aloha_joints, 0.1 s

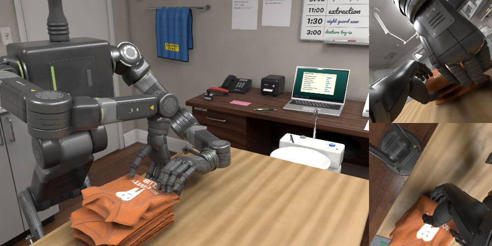R joints 84 -3 -95 84 80 -101 -10, 372 19 77, 11 -80 -60, -8 59 -80, 45, tips 15 17 124, 21 77 125, 4 77 126, -12 78 121, -28 79 109. L joints 32 27 -33 79 125 -59 -86, 482 34 76, 11 -80 -60, -8 59 -80, 45, tips 15 -17 124, 21 -77 125, 4 -77 125, -12 -77 122, -28 -80 109. Torso joints 323. Base. Camera 1080 -443 543, -70 63 -34, 68 74 -2
[0.561, 0.466, -0.582, 1.377, 2.188, -1.030, -1.498, 0.47, 0.015, -0.017, 0.124, 0.021, -0.077, 0.125, 0.004, -0.077, 0.125, -0.012, -0.077, 0.122, -0.028, -0.080, 0.109, 1.466, -0.049, -1.662, 1.467, 1.401, -1.755, -0.179, 0.46, 0.015, 0.017, 0.124, 0.021, 0.077, 0.125, 0.004, 0.077, 0.126, -0.012, 0.078, 0.121, -0.028, 0.079, 0.109, 0.323, 0.000, 0.000, 0.000]

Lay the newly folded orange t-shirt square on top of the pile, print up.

[0.560, 0.445, -0.583, 1.368, 2.187, -1.025, -1.504, 0.47, 0.015, -0.017, 0.124, 0.021, -0.076, 0.125, 0.004, -0.077, 0.125, -0.012, -0.077, 0.122, -0.028, -0.079, 0.110, 1.467, -0.037, -1.667, 1.473, 1.400, -1.763, -0.185, 0.46, 0.015, 0.017, 0.124, 0.021, 0.076, 0.125, 0.004, 0.077, 0.126, -0.012, 0.078, 0.121, -0.028, 0.079, 0.109, 0.323, 0.000, 0.000, 0.000]
